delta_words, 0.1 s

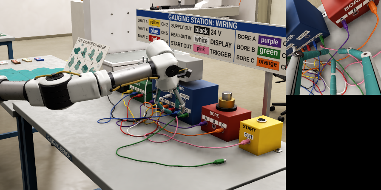R 122 501 1493, 23 85 48, -36 53 -76, 29, tips 0 -21 200, 18 10 199, -18 10 200. Base. Camera 1447, 0 28 96, 100 1 0

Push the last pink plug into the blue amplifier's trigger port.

R right 3 down 8 away 13 tipnear 2 cw 1 tipleft 1 open 1t500500499i500500500m500500500 B500500500
